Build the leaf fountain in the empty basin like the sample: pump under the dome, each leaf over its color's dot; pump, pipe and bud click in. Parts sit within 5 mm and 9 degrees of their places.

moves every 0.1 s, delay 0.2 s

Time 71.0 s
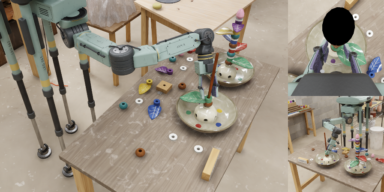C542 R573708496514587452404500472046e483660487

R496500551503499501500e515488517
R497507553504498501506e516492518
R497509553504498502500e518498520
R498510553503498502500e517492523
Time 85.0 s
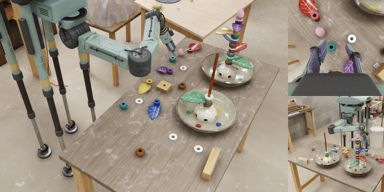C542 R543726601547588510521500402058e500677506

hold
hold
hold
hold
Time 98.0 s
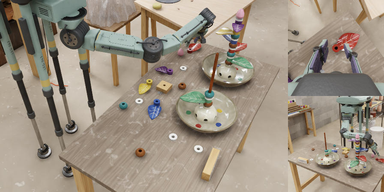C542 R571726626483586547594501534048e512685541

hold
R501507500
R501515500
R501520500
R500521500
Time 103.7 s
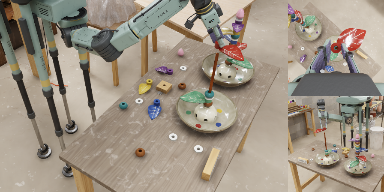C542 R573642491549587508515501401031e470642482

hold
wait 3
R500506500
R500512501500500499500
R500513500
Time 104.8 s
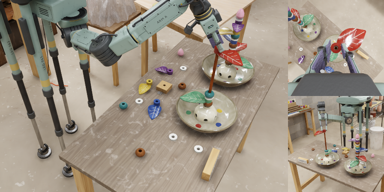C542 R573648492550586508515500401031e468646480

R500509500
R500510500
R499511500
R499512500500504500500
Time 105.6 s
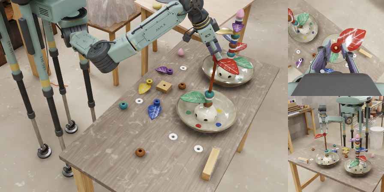C542 R573658492550586502504500400031e466652477

R500517500500515500500e497502498
R500518500500516500500
R500518500500516500500
R500519501500516500500
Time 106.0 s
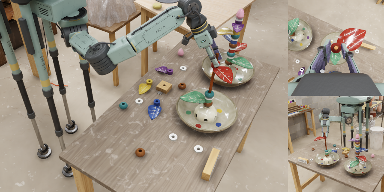C542 R573666492549586490479500402031e465653476

R500518501500515500500
R500518501500516501500
R500517501500516500500e507498504
R500518500500516500500
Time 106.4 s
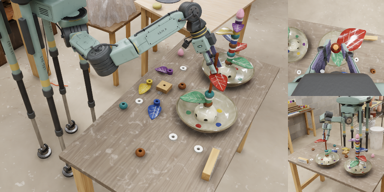C542 R573675492545587478456500410031e467654476

R500518500500516500500
R500518501500516500500
R500518501500515500500
R500518500500515500500
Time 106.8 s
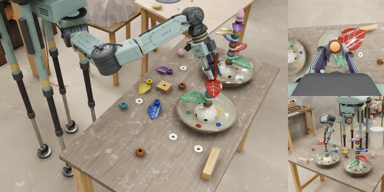C542 R573683492538587468435501424031e470655478

R501518500500516500500e511501507
R500518500499516501500
R500517501499516500500
R500516501500513500500
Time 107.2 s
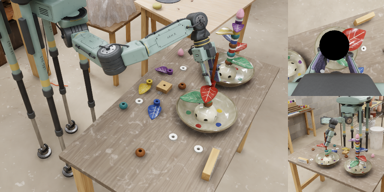C542 R573691492529587459419500442031e475656481

R501514500500511500500
R500510500500507500500
R500508501500503500500
R500505500
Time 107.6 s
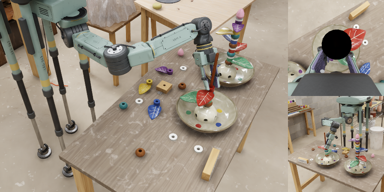C542 R574697492522586455410500456031e479659483

hold
hold
R500500500500500500515
hold
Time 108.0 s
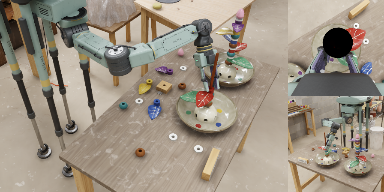C542 R574698492522586455410500457031e479660483

hold
hold
hold
hold
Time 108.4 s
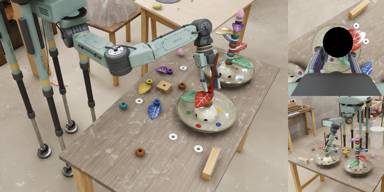C542 R574698493522586455410500457046e479660483

R499499501
R497493506
R493486512500499500500
R486479517501494501500e491487496
R478475517502489501500e480478490
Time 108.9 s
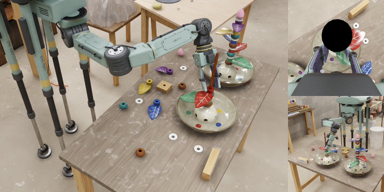C542 R573696494522586455410500457046e479659483

R469479507503486502500e467478483
R464487494505485504506e460491478
R463494480507484506500e457503476
R467498469508485506500e458509478
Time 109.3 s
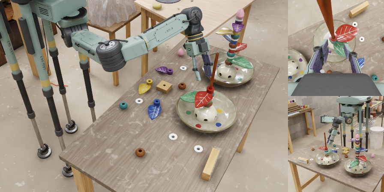C542 R561687499527588461419500442046e466651477

R474501459507486506500
R483504453505486506500
R491508450504486505500
R497510451503487504500e488509495
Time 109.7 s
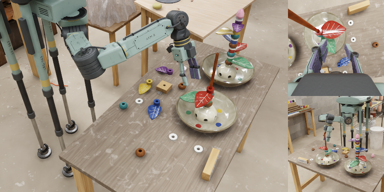C542 R549686484527594477434500425052e450657469

R500515450501486503500e491510496
R503519454500485502500e496514497
R506527460500484501500e500516498
R510534466500483500500
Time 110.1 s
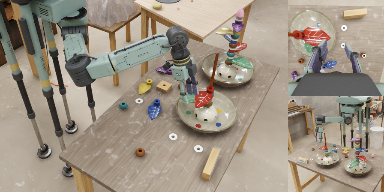C542 R547692463525596486452500412052e446662467

R513540473499483500500
R515543480499484499500
R516544487499486499500e511521503
R517542491499488498500e512520504
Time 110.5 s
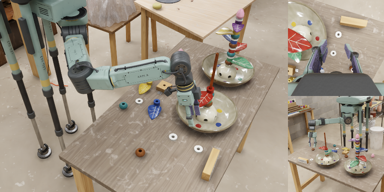C542 R552707449527596494476501403052e450672467

R515535495499491498500e510517504
R511526497499494499500
R508517499499496499500
R505508500499498499500
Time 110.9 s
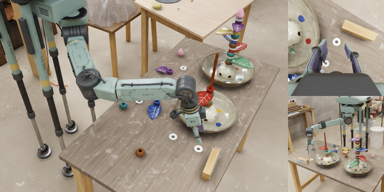C542 R558724445529596498492501400052e454679469

hold
R500500500
R500500500500500500500
hold
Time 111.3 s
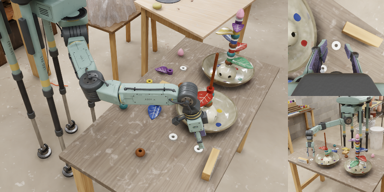C542 R560728444530595499495500400052e455680469

hold
R500508500
R500515499
R500520499
R500521500
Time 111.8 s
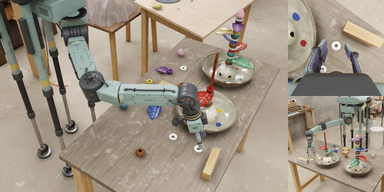C542 R560731444530595499495500400052e455682470

R500518500
R500512500
R500506500
hold
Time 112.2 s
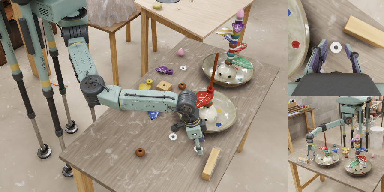C542 R560738444530595499495500400052e455686470

hold
R500500500500500500478
hold
hold
hold
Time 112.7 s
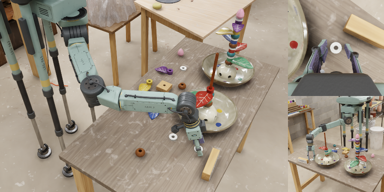C542 R560739444530595499495500400048e455686470

hold
hold
hold
hold
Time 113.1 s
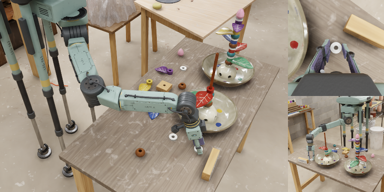C542 R560739444530595499495500400035e455686470

R500491500
R500479501e499487498
R502467503500500499500e500479497
R503458505e501479499
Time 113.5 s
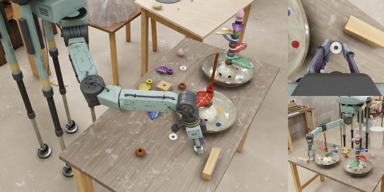C542 R560734444530595499495500400035e455684470

R504453507500499500500e505479501
R505451509500498500500
R506452511500498500500
R507450512500498500500e510472505
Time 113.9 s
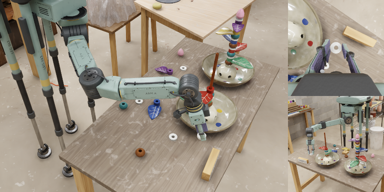C542 R562715447531595499496500400035e457674470

R506452512e510470506
R506451513e511472508
R507451514e512473510
R506454516500499500500e513474510
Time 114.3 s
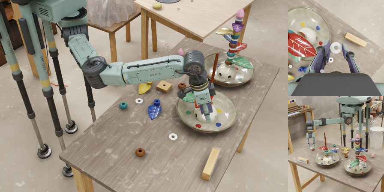C542 R565692453531595499498500400035e461662472

R506454517e512474511
R507454518500499500500e513474515
R507455520500498499500e513475515
R507455524e512475516
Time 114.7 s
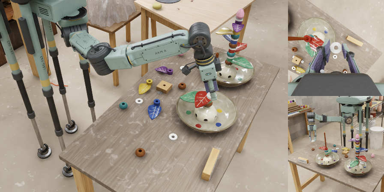C542 R567672460531595500499500400035e467650478

R506457528500499499500e511476516
R507460531500499499500e511478518
R507465534500500498500e509481516
R507471537500501498500e507484514
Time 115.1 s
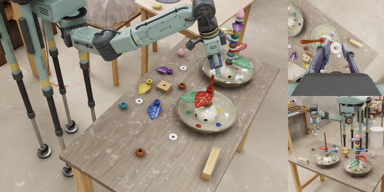C542 R570653472533594500501500400035e472639485

R506479536500503499500
R505485532500504499500
R503492522500503499500
R502496515501502499500
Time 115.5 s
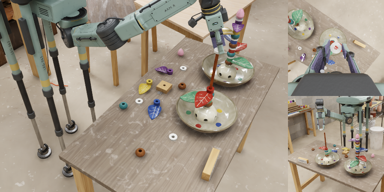C542 R573643488535594498497499400035e475634490

R501498508
hold
hold
hold
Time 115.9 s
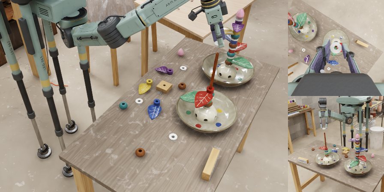C542 R573641492536593499495500400035e476633491

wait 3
R500509500
R501518500
R501519499
R500515500
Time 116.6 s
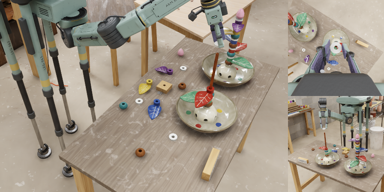C542 R573644492536593498495500400035e475636489

R499511500
R500509500e497502496
R500508500
R500508500
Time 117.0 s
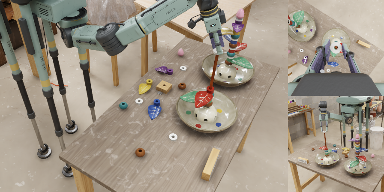C542 R574650492536593499496500400035e474639486

R500510500
R500513500
R500517500
R500523500500500499500
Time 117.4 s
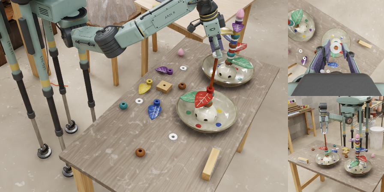C542 R574655492536593499495500400035e473641484

R499531499499500495500e486519483
R498536499500500492500e478525478
R498537500500500491500
R499537501500500493500
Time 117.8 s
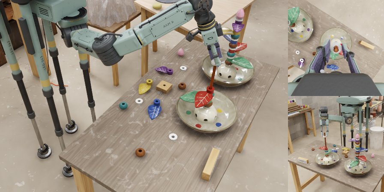C542 R573666492540591497495499400035e467650477

R499537500500500496500
R500537500e492521493
R500533500e496517496
R500528500e496513497
